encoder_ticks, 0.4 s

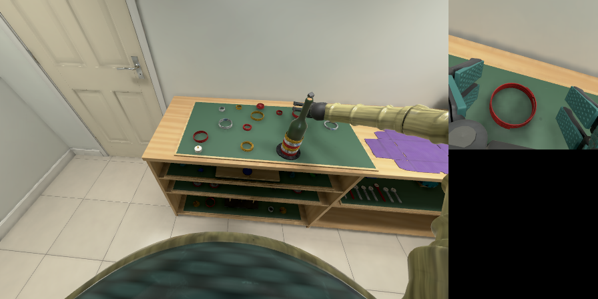R joints 98 45 54 79 19 27 98, 1053 -396 89, 88 -2 -47, -2 -100 0, 104. Torso joints 659. Base. Camera 130 6 686, 67 6 -74, 8 -100 0
3160,2559,2668,2946,2267,2352,3161,104,659,0,0,2048

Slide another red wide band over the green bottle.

3150,2547,2675,2926,2263,2350,3166,104,659,0,0,2048
